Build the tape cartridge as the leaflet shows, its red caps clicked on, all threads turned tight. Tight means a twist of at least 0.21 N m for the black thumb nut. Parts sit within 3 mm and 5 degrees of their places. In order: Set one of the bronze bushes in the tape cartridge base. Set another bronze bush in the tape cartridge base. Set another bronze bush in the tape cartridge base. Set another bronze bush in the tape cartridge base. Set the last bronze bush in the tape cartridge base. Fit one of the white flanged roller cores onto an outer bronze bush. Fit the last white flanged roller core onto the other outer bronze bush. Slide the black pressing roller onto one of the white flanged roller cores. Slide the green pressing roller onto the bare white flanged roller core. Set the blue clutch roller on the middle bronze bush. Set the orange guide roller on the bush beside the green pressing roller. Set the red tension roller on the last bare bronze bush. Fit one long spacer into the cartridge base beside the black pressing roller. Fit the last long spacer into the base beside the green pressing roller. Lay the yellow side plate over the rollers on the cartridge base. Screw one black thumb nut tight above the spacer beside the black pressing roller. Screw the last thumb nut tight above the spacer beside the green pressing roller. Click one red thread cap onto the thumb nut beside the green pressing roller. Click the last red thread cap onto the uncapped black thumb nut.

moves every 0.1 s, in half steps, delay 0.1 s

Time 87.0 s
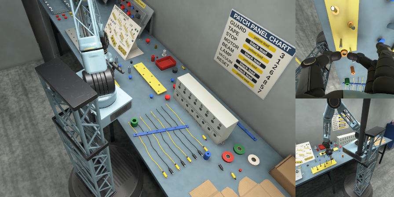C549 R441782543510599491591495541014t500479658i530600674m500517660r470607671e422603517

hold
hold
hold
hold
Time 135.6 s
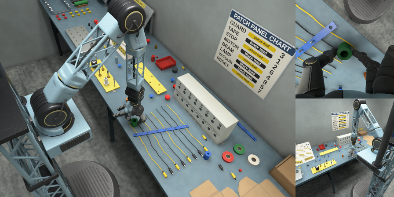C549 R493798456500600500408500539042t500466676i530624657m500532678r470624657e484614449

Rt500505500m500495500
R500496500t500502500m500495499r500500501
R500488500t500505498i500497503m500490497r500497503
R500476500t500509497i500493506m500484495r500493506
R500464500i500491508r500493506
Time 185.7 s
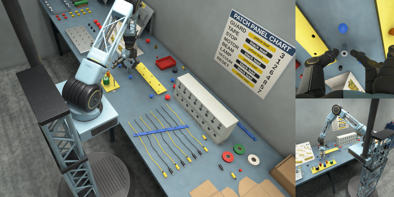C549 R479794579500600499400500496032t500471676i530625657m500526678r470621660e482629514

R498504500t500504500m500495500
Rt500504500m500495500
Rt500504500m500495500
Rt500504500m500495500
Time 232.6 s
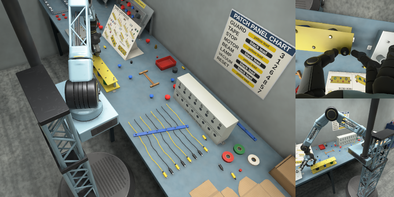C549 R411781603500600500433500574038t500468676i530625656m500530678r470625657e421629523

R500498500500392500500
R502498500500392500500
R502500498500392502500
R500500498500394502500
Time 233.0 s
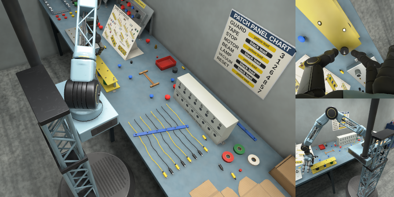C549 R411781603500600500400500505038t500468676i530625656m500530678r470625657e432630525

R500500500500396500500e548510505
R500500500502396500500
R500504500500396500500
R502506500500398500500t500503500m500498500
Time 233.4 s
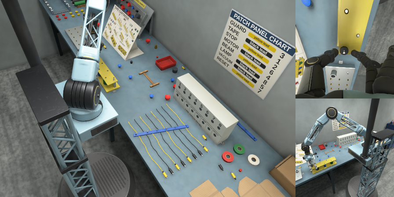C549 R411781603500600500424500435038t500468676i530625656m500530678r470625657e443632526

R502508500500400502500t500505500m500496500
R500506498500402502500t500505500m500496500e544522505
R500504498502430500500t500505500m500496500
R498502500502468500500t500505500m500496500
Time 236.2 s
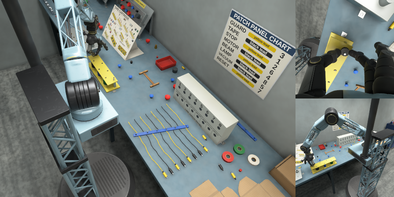C549 R411783603499600500566501575022t500477675i530596676m500522677r470597676e404632522

R500502496500604500500
R498502496498604500500
R500502498498602500500
R500502498498600498500
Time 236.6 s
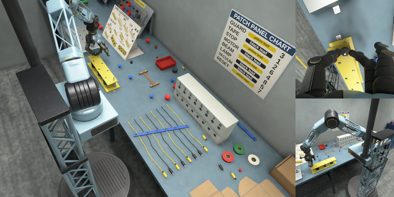C549 R411783603499600500598501520022t500477675i530596676m500523677r470597676e393636520

R500502496500598498500
R500502496500596500500e450526489
R500502496500596500500
R500502496498596500500
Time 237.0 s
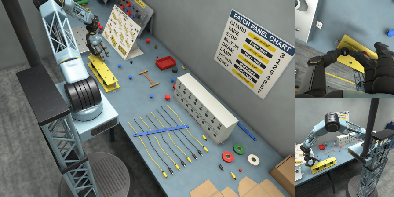C549 R411783603499600500587501451022t500477676i530596676m500522677r470597676e384640518

R500502496498596500500
R500502496498578500500
R500502496500542498500
hold
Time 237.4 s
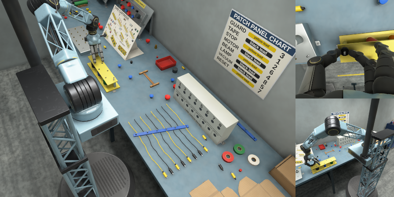C549 R411783603499600500540501408022t500476676i530596676m500522677r470597676e377645517

R500502496498500500500
hold
hold
R500500496t500505498m500493498
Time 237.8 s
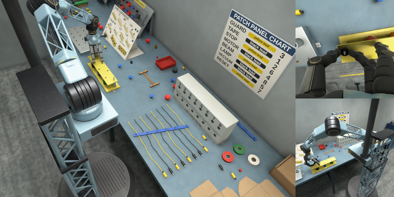C549 R411783603500600500534500406022t500476676i530596676m500522677r470597676e376646517

R500498496500492500500t500501500m500499500
R500496496500460500500t500499500m500501500
R500494496500426500500e524478502
R500492498500406500500t500499500m500501500
R500494500500402500500m500502500
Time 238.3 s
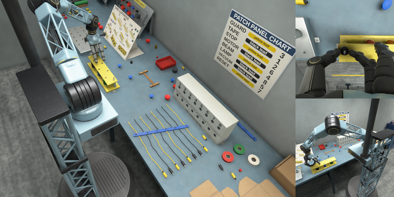C549 R411782603500600500550500413024t500475676i530596676m500523678r470597676e379643517

R500494500500402500500t500496500m500505500
R502496500500404500500t500494500i500514492m500506500r500513492
R502498498500402502500i500520488r500520488e542478509
R500498500500400502500i500522486r500520487
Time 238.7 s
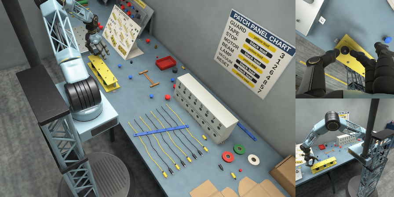C549 R411781603500600500597500474031t500472676i530598675m500527678r470599675e387637518

R500498500500398500500i500516489r500515489
R500498500500396500500i500510492
R500498500500396502500i500506495r500509492
R500500498500396502500
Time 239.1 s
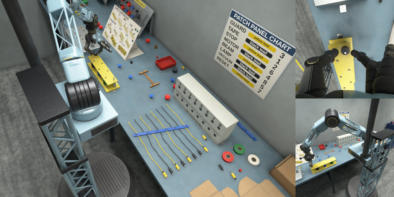C549 R411781603500600500593500537037t500469676i530620661m500529678r470617664e396633520

R502500498500396500500i500502498r500505496
R500498498500394500500r500504496e546488507
R500498500500394502500
R502500500500392502500r500501499
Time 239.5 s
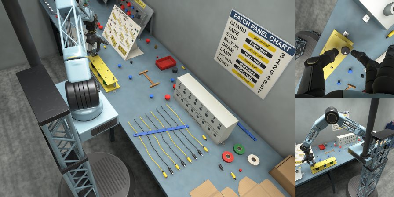C549 R411781603500600500533500594037t500468676i530624658m500529678r470623658e407630521

R502500500500392502500
R500498500502392500500
R500498500502392500500e548498505
R500498500500392500500
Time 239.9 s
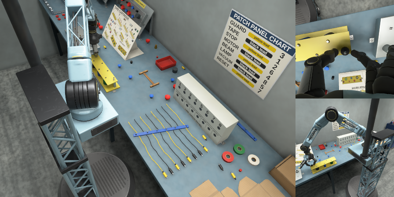C549 R411781603500600500466500594037t500468676i530624657m500529678r470625657e418629523

R502500500500392500500
R502498500500392502500
R502500498500392502500
R500498500500394500500
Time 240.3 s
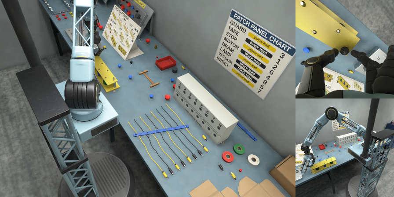C549 R411781603500600500406500534037t500468676i530624657m500529678r470624657e429629524

R500500500500394500500e546508507
R500500500500396500500
R502502498500396502500
R502506498500398502500
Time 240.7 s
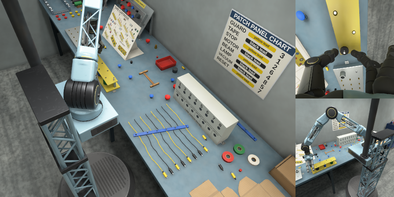C549 R411781603500600500409500459037t500468676i530624657m500529678r470624657e440631526

R502506500502398500500t500503500m500498501
R498508500502396500500t500506500m500496501
R498508500500398500500m500496500
R502506500500430500500t500506500m500494500
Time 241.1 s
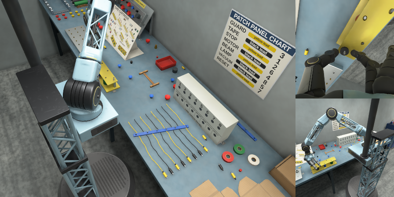C549 R411782603500600500461500408034t500470676i530624657m500528678r470624657e450635527

Rt500506500m500494500
R498498498500496502500t500501500m500495500
R498498498500504500500t500503499m500496499
R500500498500532500500t500507497i500495504m500491496r500496504
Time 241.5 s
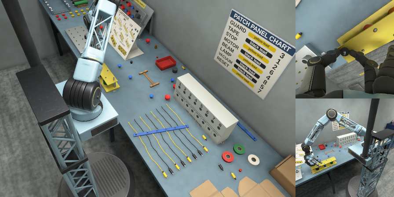C549 R411783603500600500492500400026t500474677i530624657m500524679r470624657e455638528

R498500498500570500500t500511496i500493506m500486494r500493506e460482495
R498500498500596500500i500493506r500493506
R500500498500604500500t500511497i500492506m500487496r500492506
R500500498498604500500t500511496i500492506m500488496r500492506
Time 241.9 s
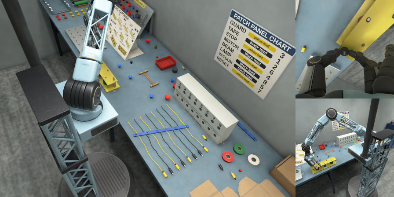C549 R411783603500600500452500412022t500475676i530619662m500521677r470619662e449635527

R500498498498604500500i500492506r500492506
R500500498498604500500i500492505r500492505
R500500496500606500500i500492505r500492505
R500500496500608500500t500510497i500492505r500494504e440488493
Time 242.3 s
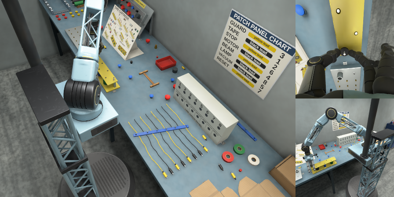C549 R411783603500600500405499468022t500476676i530610668m500521677r470610669e439632526

R500500496498608500500i500492505r500493504
R500500498498608500500
R500500498498608500500t500510497r500497501
R498500496500608500500m500487496r500498501
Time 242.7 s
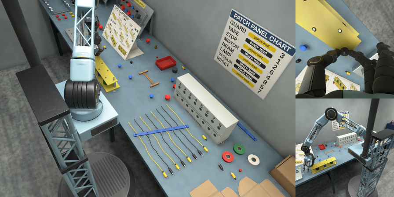C549 R411783603499600500410499544022t500476676i530601674m500522678r470602674e428630525

R498500496500608498500r500497501
R498500496498610498500
R498502498498610500500e438506491
R500502498500608500500m500485495r500496501
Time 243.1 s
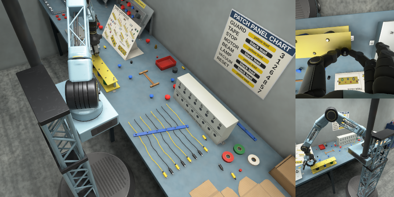C549 R411783603500600500458500591022t500477675i530599675m500522678r470599675e417630524

R500502498500608500500
R500502498498608500500
R500502498498608500500
R500502496500606500500
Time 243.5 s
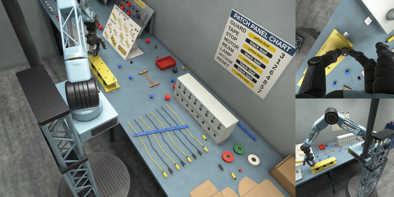C549 R411783603499600500534500594021t500477675i530599675m500522678r470594676e406632522

R500502496500604498500e442516489
R500502496498604498500
R500502496498604500500
R500502496500602500500
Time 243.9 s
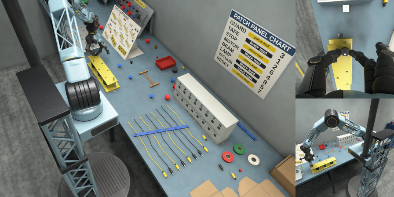C549 R411783603500600500593500536021t500478675i530599675m500522678r470594676e395635520

R500502496500600500500e450524491
R498502496498598498500
R500502496498598498500
R500504496500596500500
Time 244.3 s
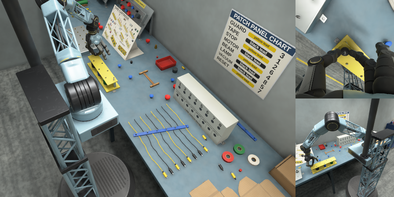C549 R411783603499600500594500465021t500477675i530599675m500522678r470594676e385639519

R500502496500596500500
R500502496498596500500e458530491
R498504496498576500500
R498502496500538500500
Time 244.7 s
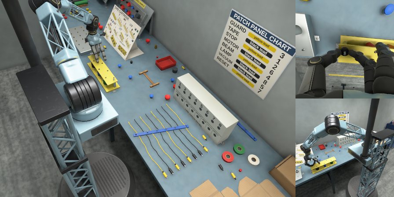C549 R412783603499600500550501413021t500477676i530599675m500522678r470594676e378644517

hold
hold
R498502496498498500500t500507498m500490496
R498500496498492500500t500502499m500496499
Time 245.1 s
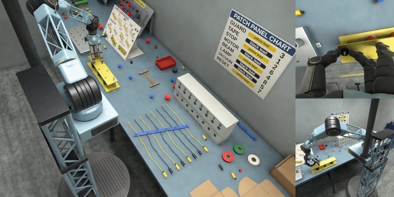C549 R411783603499600501534501406021t500477676i530599675m500522678r470594676e376646517

R498498496498460500500t500499500m500501500
R498494496500424500500
R500494498500406500500m500501500e532474505
R502492498500402500500t500499500m500501500
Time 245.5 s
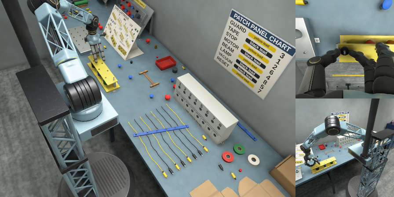C549 R411782603500600500557500418024t500475676i530599675m500523678r470594676e378643517

R500496498500402500500t500497500i500502499m500503500r500502499
R502494500500402500500t500494500i500509494m500506500r500511495
R502498500500402500500t500494500i500514491r500520489
R500498500500400500500i500519487m500504500e542480509
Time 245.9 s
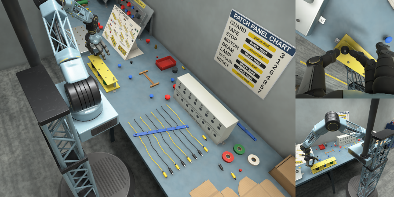C549 R411781603500600500597500474029t500473676i530601674m500526678r470597675e386638518

R500500500500400502500i500516489r500516490
R500498500500400502500i500512491r500512491
R500498500500400502500r500510492
R500498498500398500500i500503497e544486507
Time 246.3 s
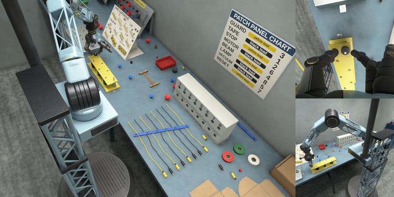C549 R411781603500600500590500544037t500469676i530621660m500529678r470618662e396634520

R500500498500396500500
R500498498500396500500
R502498500500398502500i500504497r500501499
R502500500500396502500
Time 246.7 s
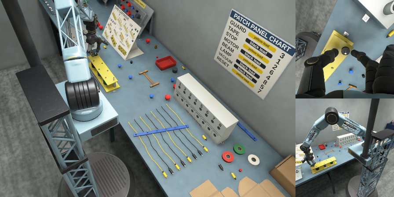C549 R411781603500600500536500593037t500469676i530621660m500529678r470624658e406631521

R502500500500394502500i500503497e550494509
R500498500502392500500
R500498498502392500500
R500500500500392500500
